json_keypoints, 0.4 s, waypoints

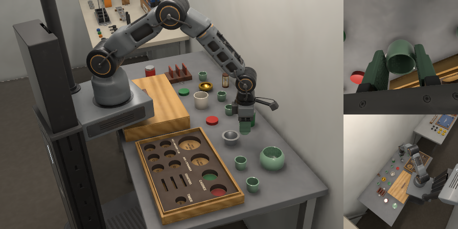R 426 -346 894, 1 0 -100, -60 -80 0, 40. Base. Camera -351 -1250 1725, 39 74 -55, 86 -51 -7
{"arm": {"points": [425.2, -345.3, 1014.3, 444.1, -321.6, 894.4, 407.7, -369.8, 894.3]}, "base": [0.0, 0.0, 0.000]}

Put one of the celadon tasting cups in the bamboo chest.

{"arm": {"points": [279.2, -296.7, 1024.3, 298.3, -274.8, 904.4, 260.9, -317.7, 904.1]}, "base": [0.1, 0.0, 0.000]}
